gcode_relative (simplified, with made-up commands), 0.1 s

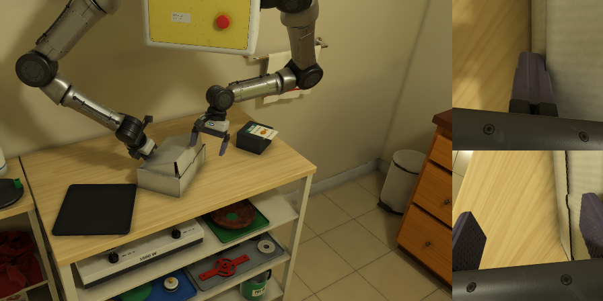R 18 -19 160, -29 15 -95, 20 98 9, 94. L 55 204 69, 46 -18 -87, -36 -93 0, 0. Base. Camera -1137 -192 912, 83 8 -55, 13 -99 5

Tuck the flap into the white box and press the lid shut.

T1 G91 G1 X3.3 Y12.1 Z5.7 A-0.6 B0.0 C0.0 S94.0
T2 G91 G1 X0.0 Y0.0 Z0.0 A0.0 B0.0 C0.0 S0.4
